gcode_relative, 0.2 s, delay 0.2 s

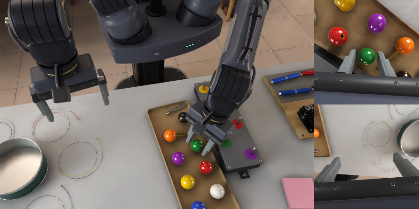R 494 -387 209, 0 0 -100, 0 -100 0, 110. L 593 -122 25, 5 -24 -97, -90 -42 6, 44. Camera 870 -350 664, -56 22 -80, 37 93 0

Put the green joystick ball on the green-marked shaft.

T1 G91 G1 X0.0 Y1.3 Z-0.2 A0.1 B0.1 C0.0 S70.0
T2 G91 G1 X-0.8 Y-0.2 Z-0.1 A0.0 B0.0 C0.0 S0.0
